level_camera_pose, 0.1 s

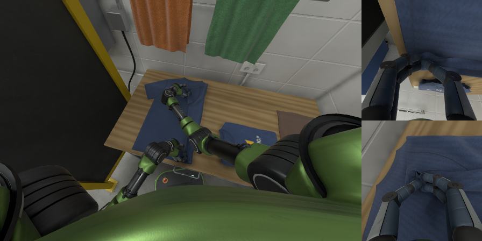R 50 714 630, 67 63 39, 25 30 -92, 3, tips 0 -8 143, 12 11 145, -12 12 145. L 19 722 150, 50 85 -18, 24 7 97, 0, tips 0 8 143, 12 -11 145, -12 -8 144. Base. Head -8 62. Camera 1550, 0 88 47, 100 0 0
R513678407567563539525530408003t500500500i500500500m500500500 L505681287550585482524507597000t500500500i500500500m500500500 B500500500 E500500

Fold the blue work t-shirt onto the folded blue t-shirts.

R512678408567563539525530408047t500475501i500520502m500520501 L504680287550585482524507597045t500525502i500480501m500479503
